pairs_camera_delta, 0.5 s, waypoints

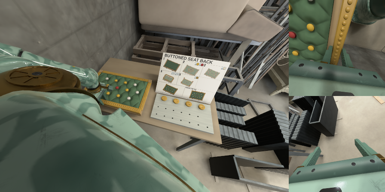R 397 788 448, 71 22 67, 10 91 -40, 110. L -264 33 619, 0 58 81, -28 78 -56, 29. Base. Head 43 54. Camera 1478, 0 -58 -81

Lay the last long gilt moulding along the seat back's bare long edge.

R: position x=+0 y=+0 z=+0 | L: position x=-35 y=-30 z=+21 rotation rx=+0.0 ry=-0.3 rz=-0.4 grip=-10 | base forward=+0 left=+0 turn_left=+0.0
